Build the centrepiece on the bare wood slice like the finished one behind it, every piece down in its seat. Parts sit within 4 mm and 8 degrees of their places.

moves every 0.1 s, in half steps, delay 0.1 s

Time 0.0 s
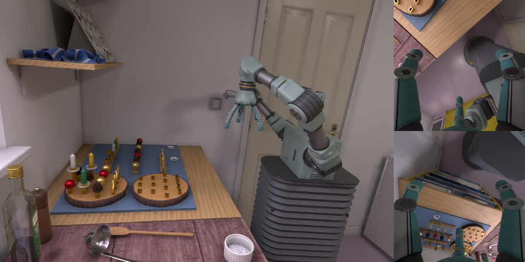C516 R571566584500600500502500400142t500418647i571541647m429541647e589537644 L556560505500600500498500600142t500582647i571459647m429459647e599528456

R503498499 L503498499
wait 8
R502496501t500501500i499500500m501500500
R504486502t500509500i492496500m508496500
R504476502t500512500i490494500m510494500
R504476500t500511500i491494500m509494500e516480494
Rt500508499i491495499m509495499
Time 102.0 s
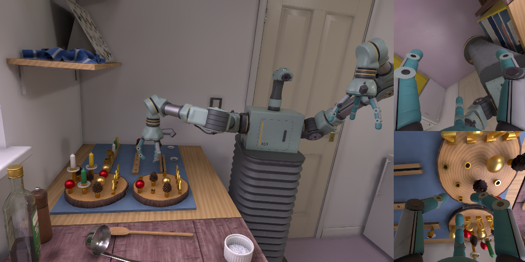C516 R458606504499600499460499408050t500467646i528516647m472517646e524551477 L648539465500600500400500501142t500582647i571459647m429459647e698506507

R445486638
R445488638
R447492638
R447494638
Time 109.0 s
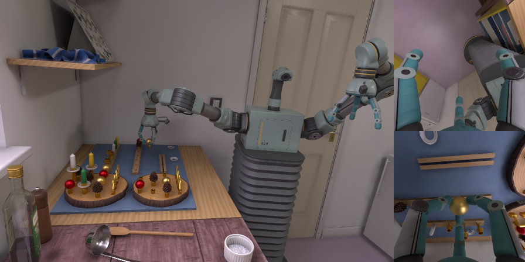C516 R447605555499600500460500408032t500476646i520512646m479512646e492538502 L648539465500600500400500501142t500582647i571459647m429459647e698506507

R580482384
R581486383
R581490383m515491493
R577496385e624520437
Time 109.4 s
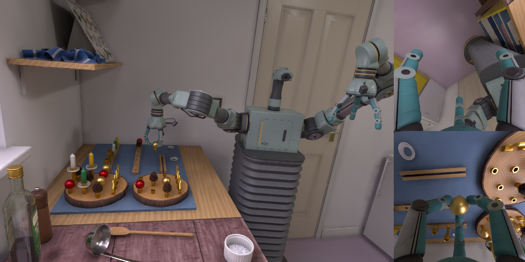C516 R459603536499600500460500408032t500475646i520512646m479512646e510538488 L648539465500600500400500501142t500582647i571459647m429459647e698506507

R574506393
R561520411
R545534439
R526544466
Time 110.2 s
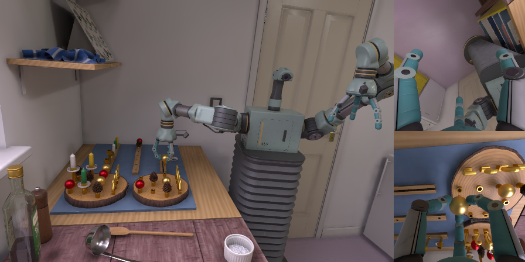C516 R473610513500600500460500408032t500475646i520512646m479512646e531549475 L648539465500600500400500501142t500582647i571459647m429459647e698506507

R502508501
R501504503
R501502503
hold
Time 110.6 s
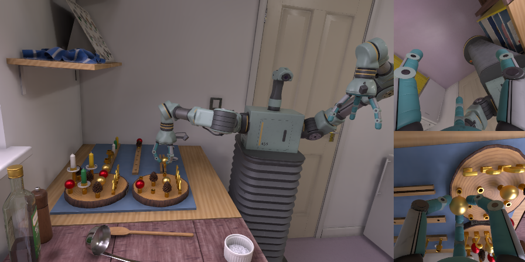C516 R473613513500600500460500408032t500475646i520512646m479512646e531551475 L648539465500600500400500501142t500582647i571459647m429459647e698506507

hold
hold
R501506503499500502500
R504516502
R504528502
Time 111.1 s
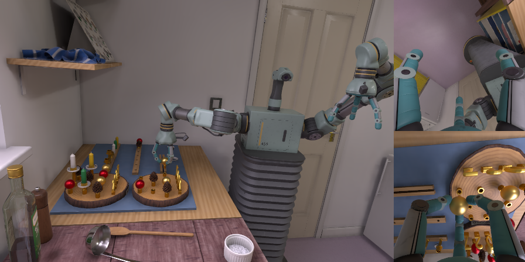C516 R473613513500600500460500408032t500475646i520512646m479512646e531552474 L648539465500600500400500501142t500582647i571459647m429459647e698506507

R502536501499500502500
R502536501
R501528503
R501516503
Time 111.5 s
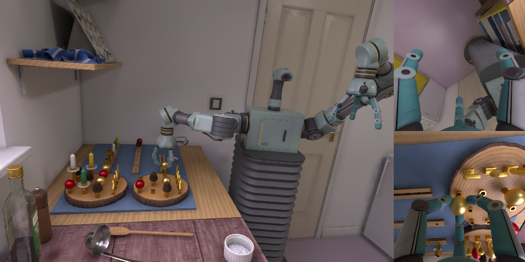C516 R473619513499600500460499408032t500475646i520512646m479512646e531557473 L648539465500600500400500501142t500582647i571459647m429459647e698506507

hold
hold
hold
hold
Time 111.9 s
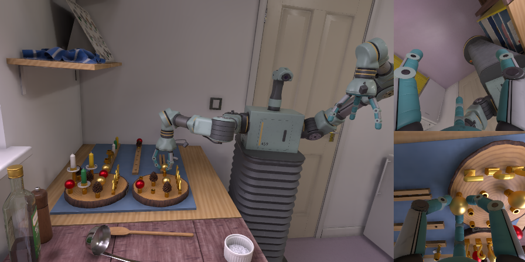C516 R473621513499600500460499408032t500475646i520512646m479512646e531559473 L648539465500600500400500501142t500582647i571459647m429459647e698506507

R501504503t500507498i491495497m508496497
R501508503t500501500i499500500m501500500
R501510503t500499500i501501500m499501500
R501508503t500497500i502501500m498501500
Rt500496499i503501499m497501499
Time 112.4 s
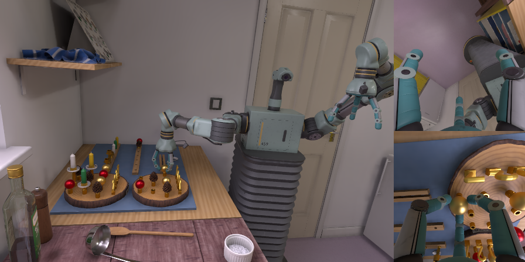C516 R473622513499600500460499408036t500473647i522513647m477514646e531560473 L648539465500600500400500501142t500582647i571459647m429459647e698506507

Rt500494500i506503500m495503500
R501488503i506503500
R501474503
R501452503
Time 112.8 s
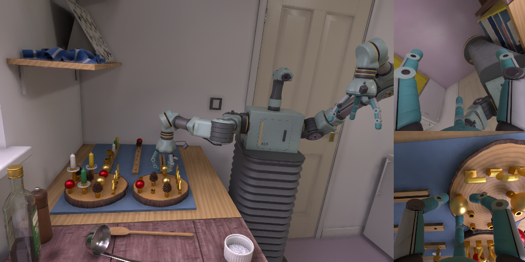C516 R473622513499600500460499408048t500468647i527516647m473516646e531561473 L648539465500600500400500501142t500582647i571459647m429459647e698506507

R499438506m499500500e508448506
R490436522e489438515
R475440546
R458452575
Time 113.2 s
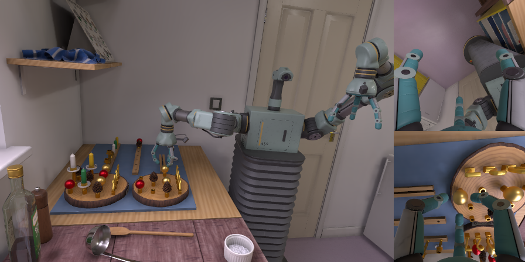C516 R473614514499600500460499408049t500467647i528516647m472516646e531553474 L648539465500600500400500501142t500582647i571459647m429459647e698506507

R445460600
R435470616
R432476623
R431482625
